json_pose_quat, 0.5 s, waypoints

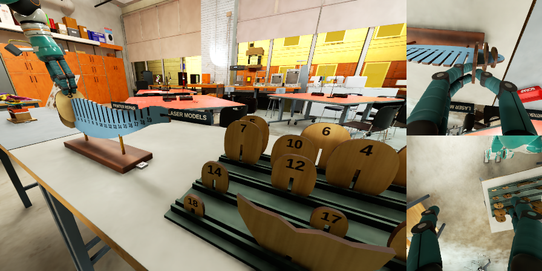R 291 -329 1333, 0 0 -100, 0 100 0, 126, tips 0 -75 146, 12 74 147, -12 74 147. L 274 749 1036, 16 -3 -99, -20 98 -6, 0, tips 0 8 145, 12 -8 147, -12 -9 146. Base. Head 41 20. Camera 178 61 1065, 71 62 -34, 66 -75 0
{"right": {"position": [0.291, -0.329, 1.333], "rotation": [0.002, 0.000, 1.000, -0.001], "gripper": 0.126, "thumb": [0.000, -0.075, 0.146], "index": [0.012, 0.074, 0.147], "middle": [-0.012, 0.074, 0.147]}, "left": {"position": [0.274, 0.749, 1.036], "rotation": [0.080, -0.102, 0.991, -0.023], "gripper": 0.000, "thumb": [0.000, 0.008, 0.145], "index": [0.012, -0.008, 0.147], "middle": [-0.012, -0.009, 0.146]}, "base": [0.000, 0.000, 0.000], "head": [0.719, 0.349]}

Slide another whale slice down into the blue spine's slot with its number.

{"left": {"position": [0.273, 0.748, 1.020], "thumb": [0.000, -0.016, 0.131], "index": [0.012, 0.013, 0.135], "middle": [-0.012, 0.011, 0.136]}, "head": [0.718, 0.349]}
